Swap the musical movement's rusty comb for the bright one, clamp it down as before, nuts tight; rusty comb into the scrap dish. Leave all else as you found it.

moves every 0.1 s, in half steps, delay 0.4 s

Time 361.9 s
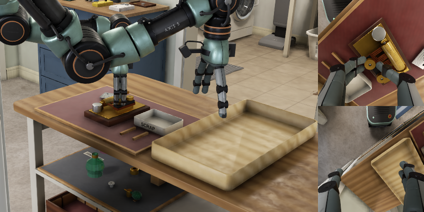C521 R531609536500600500474499597126t500425646i512574647m488574647e456578516 L471653646500600500506500600024t500520644i512481646m488478647e391591625

L498502502500566500500i500504499
L498502502500522500500
hold
hold
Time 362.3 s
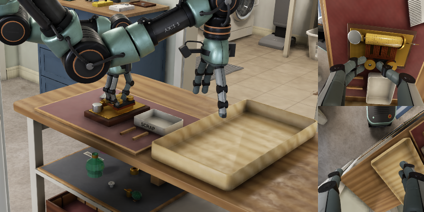C521 R531609536500600500474499597126t500425646i512574647m488574647e456578516 L471653646500600501571500571024t500520644i512482646m488478647e391591625

L496504501t500499502i500501500m500506500
L496506501i500499500
Lt500498501m500506499
Lt500495500m500502499
Lt500495500
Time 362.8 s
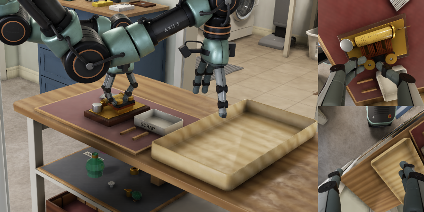C521 R531609536500600500474499597126t500425646i512574647m488574647e456578516 L471653646500600501588500547024t500520644i512482646m488478647e392591624

L496502503500490500500t500499500m500502499
L496502503500452500500t500496498i500505499m500507498
L494502503500412500500t500491496i500509498m500511497
L494502503500392498500t500488495i500511497m500512497
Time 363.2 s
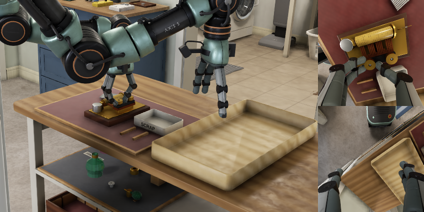C521 R531609536500600500474499597126t500425646i512574647m488574647e456578516 L471653646500600501588500547020t500518646i512480646m488482647e392591624

L494502503500388498500i500509497m500510497
L494502503500388500500t500487495i500509497
L494502503500390500500
L494502501500390500500
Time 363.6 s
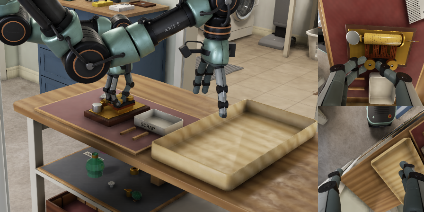C521 R531609536500600500474499597126t500425646i512574647m488574647e456578516 L471654646500600501551500586017t500517645i512482646m488484646e392591625

L494502501500388500500
L494502499500390498500
L494502499500388498500
L496502499500390500500
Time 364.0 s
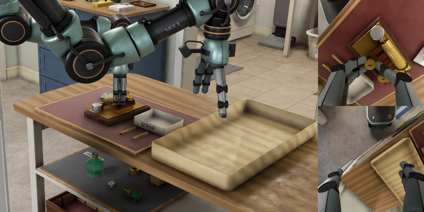C521 R531609536500600500474499597126t500425646i512574647m488574647e456578516 L471654646499600500470499595017t500517645i512483646m488485646e391591625

L495502497500388500500
L497502496500388500500
L497502496500388498500
L497502496500392498500
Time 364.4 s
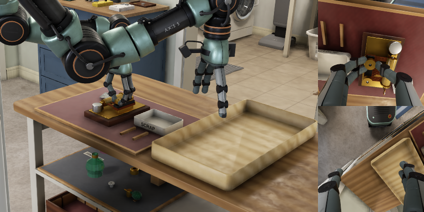C521 R531609536500600500474500597126t500425646i512574647m488574647e456578516 L470653646500600500409499542017t500517645i512483646m488485646e391591625

L500502498500388498500
L500502498500388500500
L500502498500388500500
L502502498500388498500
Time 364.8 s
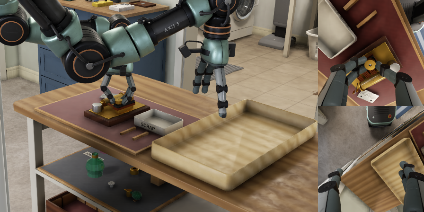C521 R531609536500600500474500597126t500425646i512574647m488574647e456578516 L470653645500600501404500471017t500517645i512483646m488485646e391591624

L502502500500388498500
L502502500500388498500
L502502502500392498500
L502502502500390500500
